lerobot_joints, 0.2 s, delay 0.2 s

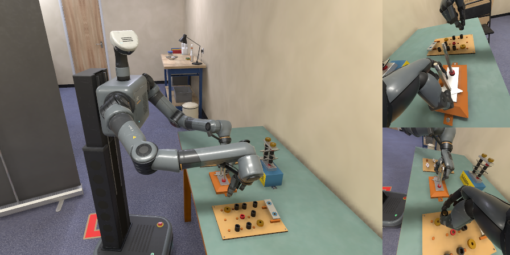R joints 43 57 -30 71 104 -92 -50, 564 -331 119, -35 4 -94, 33 94 -8, 5, tips 16 32 124, 25 62 125, 6 45 64, -13 42 56. L joints 36 13 -41 90 48 -71 12, 538 -90 59, -31 -17 -93, -68 73 9, 16, tips 17 -24 108, 26 -68 110, 6 -45 65, -13 -43 58. Torso joints 667. Base. Camera 478 -1142 754, -8 91 -40, 100 9 0
{"right_j1.pos": 42.7, "right_j2.pos": 57.3, "right_j3.pos": -30.4, "right_j4.pos": 70.7, "right_j5.pos": 103.7, "right_j6.pos": -92.1, "right_j7.pos": -50.2, "right_grip.pos": 5, "right_thumb_x.pos": 16.3, "right_thumb_y.pos": 32.1, "right_thumb_z.pos": 123.5, "right_index_x.pos": 24.9, "right_index_y.pos": 62.0, "right_index_z.pos": 124.7, "right_middle_x.pos": 5.6, "right_middle_y.pos": 44.7, "right_middle_z.pos": 64.3, "right_ring_x.pos": -13.5, "right_ring_y.pos": 42.1, "right_ring_z.pos": 56.4, "left_j1.pos": 35.9, "left_j2.pos": 13.4, "left_j3.pos": -40.5, "left_j4.pos": 89.6, "left_j5.pos": 48.5, "left_j6.pos": -71.3, "left_j7.pos": 12.3, "left_grip.pos": 17, "left_thumb_x.pos": 16.9, "left_thumb_y.pos": -23.8, "left_thumb_z.pos": 107.9, "left_index_x.pos": 25.9, "left_index_y.pos": -68.4, "left_index_z.pos": 110.1, "left_middle_x.pos": 5.6, "left_middle_y.pos": -44.7, "left_middle_z.pos": 64.5, "left_ring_x.pos": -13.5, "left_ring_y.pos": -42.6, "left_ring_z.pos": 58.0, "t1.pos": 667.2, "forward.pos": 0.0, "left.pos": 0.0, "turn_left.pos": 0.0}

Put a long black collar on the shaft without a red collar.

{"right_j1.pos": 49.3, "right_j2.pos": 53.3, "right_j3.pos": -31.4, "right_j4.pos": 78.7, "right_j5.pos": 105.3, "right_j6.pos": -99.4, "right_j7.pos": -45.5, "right_grip.pos": 0, "right_thumb_x.pos": 18.3, "right_thumb_y.pos": 41.1, "right_thumb_z.pos": 120.5, "right_index_x.pos": 23.9, "right_index_y.pos": 53.0, "right_index_z.pos": 121.7, "right_middle_x.pos": 5.6, "right_middle_y.pos": 44.6, "right_middle_z.pos": 64.3, "right_ring_x.pos": -13.3, "right_ring_y.pos": 42.0, "right_ring_z.pos": 56.3, "left_j1.pos": 40.8, "left_j2.pos": 14.9, "left_j3.pos": -35.7, "left_j4.pos": 98.1, "left_j5.pos": 51.2, "left_j6.pos": -81.7, "left_j7.pos": 19.0, "left_grip.pos": 16, "left_thumb_x.pos": 17.0, "left_thumb_y.pos": -23.8, "left_thumb_z.pos": 107.9, "left_index_x.pos": 25.6, "left_index_y.pos": -69.1, "left_index_z.pos": 109.3, "left_middle_x.pos": 5.6, "left_middle_y.pos": -44.0, "left_middle_z.pos": 74.6, "left_ring_x.pos": -13.4, "left_ring_y.pos": -41.0, "left_ring_z.pos": 65.4, "t1.pos": 667.1, "forward.pos": -0.1, "left.pos": 0.0, "turn_left.pos": 0.0}
